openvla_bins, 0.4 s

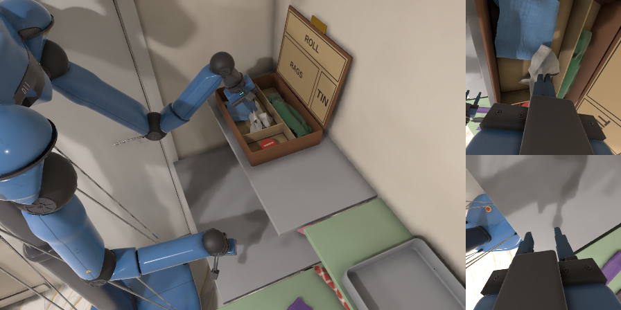R -22 345 1152, 16 39 91, 99 -8 -14, 44. L 69 -166 1121, 45 46 77, 82 -55 -15, 2. Base. Camera 1196, -5 -65 -75

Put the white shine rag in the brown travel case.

128 128 128 128 128 128 120 107 148 139 124 120 136 0 128 128 128
